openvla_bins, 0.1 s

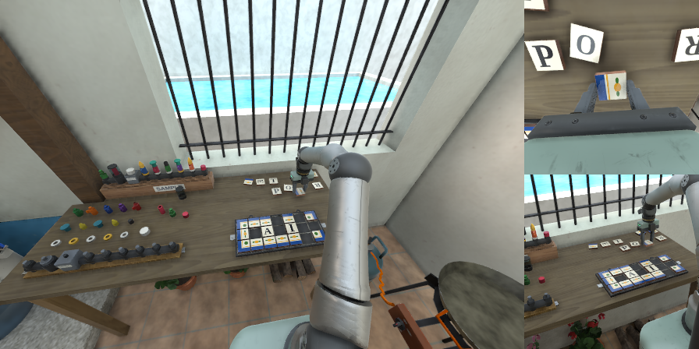R 201 84 942, 0 78 62, 98 -13 16, 49. Camera 703, 0 -78 -63

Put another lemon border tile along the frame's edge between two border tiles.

117 136 117 128 155 149 88
